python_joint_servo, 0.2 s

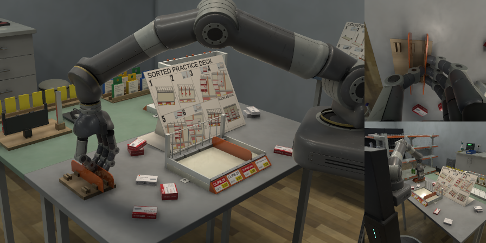R joints -31 63 -27 65 5 71 97, 721 195 57, -3 -5 -100, -37 -93 6, 0, tips 0 -12 175, 30 9 177, 0 9 178, -30 8 178. Torso joints 756. Base. Camera 20 1178 680, 37 -85 -37, -91 -41 3
arm.servo_j([-0.549, 1.092, -0.463, 1.132, 0.080, 1.235, 1.697])
arm.gripper.move(0.000)
arm.move_thumb(0.000, -0.012, 0.175)
arm.move_index(0.030, 0.009, 0.177)
arm.move_middle(0.000, 0.009, 0.178)
arm.move_ring(-0.030, 0.008, 0.178)
torso.move(0.756)
base.move(0.000, 0.000, 0.000)

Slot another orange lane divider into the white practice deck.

arm.servo_j([-0.551, 1.080, -0.466, 1.134, 0.074, 1.246, 1.695])
arm.move_thumb(0.000, 0.008, 0.165)
arm.move_index(0.030, 0.000, 0.173)
arm.move_middle(0.000, -0.001, 0.173)
arm.move_ring(-0.030, -0.003, 0.173)
